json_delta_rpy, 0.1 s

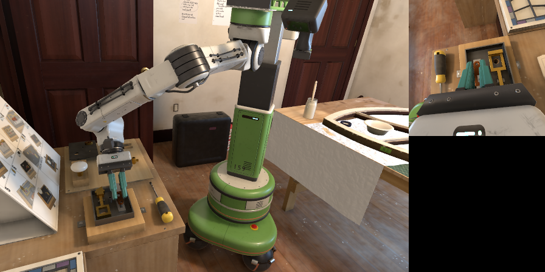R 825 -207 65, 50 51 -69, 72 -70 0, 16. Base. Camera 1368 221 592, -85 -29 -43, -36 93 8

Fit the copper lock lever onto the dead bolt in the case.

{"arm": {"position": {"x": -0.4, "y": -0.2, "z": -1.7}, "grip": 0.00}}
